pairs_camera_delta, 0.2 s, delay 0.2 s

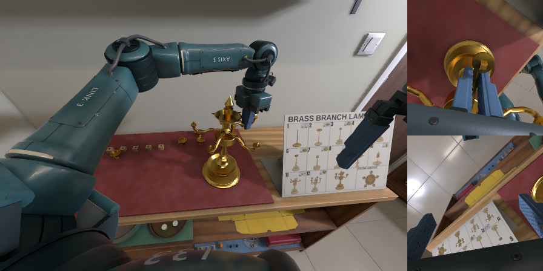R 260 49 175, 0 80 60, -90 -26 35, 110. L 147 -39 472, 2 79 62, 39 56 -73, 9. Base. Head 26 37. Camera 488, 0 -80 -60

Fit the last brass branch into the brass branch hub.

R: position x=+0 y=+0 z=+0 | L: position x=+0 y=+2 z=+2 rotation rx=+0.1 ry=+0.1 rz=-0.1 grip=-9 | base forward=+0 left=+0 turn_left=+0.0
